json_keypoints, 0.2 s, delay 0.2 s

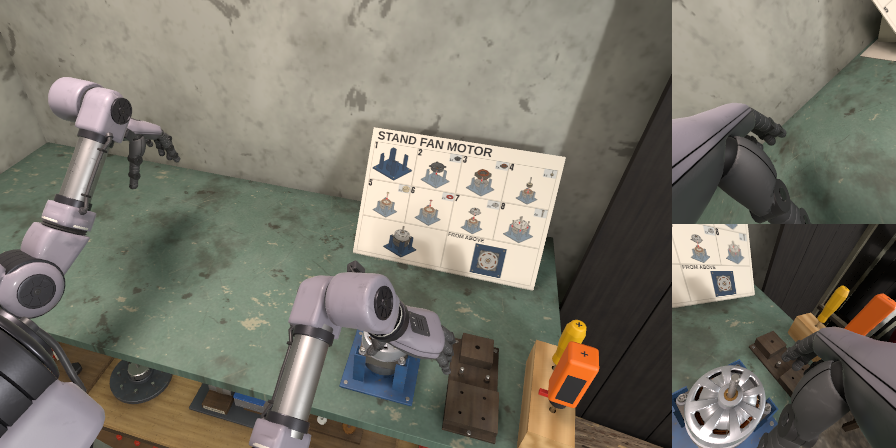R 490 -438 130, 14 14 -98, 57 -82 -4, 96, tips 15 -12 123, 26 105 124, 5 103 125, -16 102 123, -39 98 105. L 597 177 235, 0 0 -100, -100 0 0, 96, tips 15 12 123, 26 -105 124, 5 -106 125, -16 -106 122, -40 -102 103. Base. Camera -10 -533 810, 69 32 -64, 44 -90 2
{"right": {"points": [472.8, -454.4, 247.3, 456.6, -390.1, 131.7, 522.7, -485.3, 127.7], "thumb": [15.0, -12.1, 123.1], "index": [25.9, 105.4, 124.3], "middle": [5.0, 103.4, 125.4], "ring": [-15.7, 102.2, 122.7], "little": [-38.8, 97.7, 105.3]}, "left": {"points": [597.0, 177.1, 355.5, 539.0, 177.1, 235.5, 655.0, 177.1, 235.5], "thumb": [15.0, 12.0, 123.1], "index": [25.9, -105.4, 124.4], "middle": [5.0, -106.2, 125.3], "ring": [-16.1, -106.4, 121.7], "little": [-39.7, -102.0, 103.2]}, "base": [0.0, 0.0, 0.000]}

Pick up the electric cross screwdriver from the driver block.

{"right": {"points": [473.2, -453.8, 258.9, 458.6, -394.9, 142.7, 520.3, -480.6, 139.6], "thumb": [15.1, -3.8, 124.1], "index": [24.8, 93.3, 125.6], "middle": [5.0, 94.1, 125.3], "ring": [-15.0, 95.4, 122.0], "little": [-37.5, 93.8, 107.8]}, "base": [0.2, 0.1, 0.000]}
